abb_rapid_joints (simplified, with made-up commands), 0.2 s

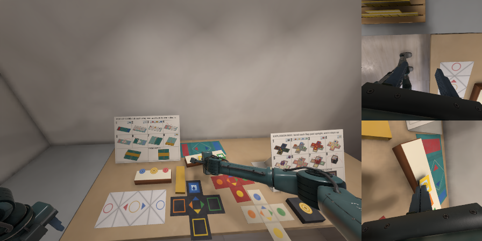R joints 59 34 -91 81 13 -47 -9, 621 -175 861, 75 1 -66, 66 1 75, 0. L joints 84 97 -109 131 -106 71 112, 271 382 942, 0 -1 -100, 96 -26 1, 65. Torso joints 480. Base. Camera 119 -6 1433, 86 -6 -50, -6 -100 0
T_ROB_R: MoveAbsJ [58.9,33.6,-90.9,80.8,13.4,-47.5,-9.1], v10, fine, tool0;
T_ROB_R: g_MoveTo 0.1;
T_ROB_L: MoveAbsJ [84.5,96.5,-108.6,131.1,-105.6,71.2,111.7], v10, fine, tool0;
T_ROB_L: g_MoveTo 64.9;
Set_torso [479.9];
Set_base [0.0,0.0,0.0];

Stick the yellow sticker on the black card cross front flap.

T_ROB_R: MoveAbsJ [60.2,32.5,-92.1,81.0,13.8,-51.3,-11.1], v30, fine, tool0;
T_ROB_L: MoveAbsJ [84.5,96.6,-108.5,131.2,-105.5,71.3,111.7], v10, fine, tool0;
Set_base [0.0,-0.1,0.0];
